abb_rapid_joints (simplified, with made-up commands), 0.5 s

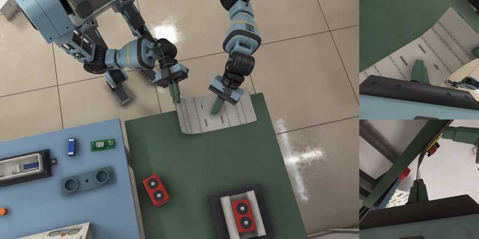R joints 43 -9 -48 103 -82 -77 95, 529 -52 47, 89 -45 0, 38 76 53, 1. L joints 96 24 -59 78 -99 66 -31, 639 37 17, 19 -62 -76, -96 -28 -1, 0. Torso joints 321. Camera 885 -314 1227, -24 18 -95, 62 78 0
T_ROB_R: MoveAbsJ [42.6,-9.4,-47.7,103.0,-82.3,-77.1,94.7], v10, fine, tool0;
T_ROB_R: g_MoveTo 0.9;
T_ROB_L: MoveAbsJ [95.6,23.6,-58.8,78.4,-99.2,66.5,-31.4], v10, fine, tool0;
T_ROB_L: g_MoveTo 0.0;
Set_torso [320.6];

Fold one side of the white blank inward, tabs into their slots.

T_ROB_R: MoveAbsJ [48.5,-13.3,-49.4,97.3,-80.6,-80.4,38.4], v100, fine, tool0;
T_ROB_R: g_MoveTo 0.4;
T_ROB_L: MoveAbsJ [95.4,23.4,-59.2,77.9,-99.2,66.8,-31.4], v20, fine, tool0;
T_ROB_L: g_MoveTo 0.3;
